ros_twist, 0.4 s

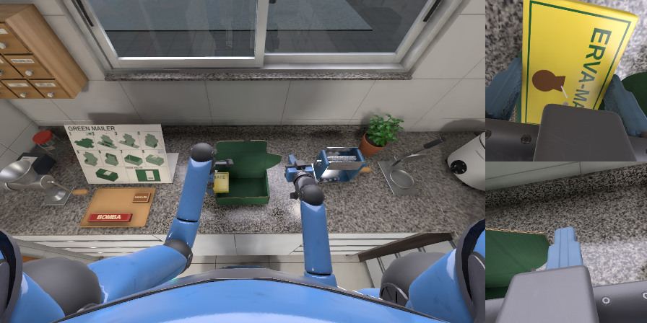R 556 -211 204, 92 7 -37, 7 -100 -2, 0. L 498 131 121, 7 1 -100, 100 1 7, 90. Base. Head -1 56. Camera 102 -1 850, 57 -1 -82, -1 -100 0

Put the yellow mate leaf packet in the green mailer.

right_twist: {linear: {x: 0.000, y: 0.000, z: 0.000}, angular: {x: 0.00, y: 0.00, z: 0.00}}
right_gripper: {position: 0.000}
left_twist: {linear: {x: 0.016, y: -0.272, z: -0.002}, angular: {x: 0.00, y: 0.01, z: 0.02}}
left_gripper: {position: 0.084}
cmd_vel: {linear: {x: 0.000, y: 0.000}, angular: {z: 0.000}}
head: {pan: 0.00, tilt: 0.00}
